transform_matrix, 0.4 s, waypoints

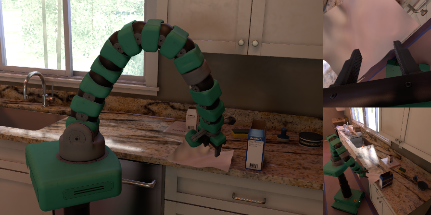R 522 -111 105, 36 44 -82, 22 -90 -38, 55. Camera -260 -1191 619, 44 86 -26, 89 -45 3
matrix: 0.907 0.222 0.357 0.522 0.045 -0.896 0.442 -0.111 0.418 -0.385 -0.823 0.105; gripper: 0.055

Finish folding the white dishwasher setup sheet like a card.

matrix: 0.877 -0.001 0.480 0.491 -0.329 -0.731 0.598 -0.119 0.350 -0.682 -0.642 0.083
